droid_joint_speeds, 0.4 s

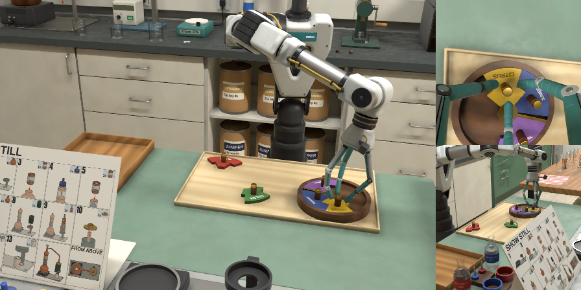R joints 113 -3 -120 62 -72 79 2, 622 84 826, 8 -20 -98, -56 -82 13, 36, tips 0 -24 200, 21 12 200, -21 12 200. Torso joints 249. Camera 1766 -174 1516, -90 -5 -43, -6 100 1

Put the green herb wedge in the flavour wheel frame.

[0.28, 0.20, -0.11, 0.56, -0.13, 0.01, 0.16, 0.80, 0.000, 0.000, 0.000, 0.000, 0.000, 0.000, 0.000, 0.000, 0.000, 0.008]
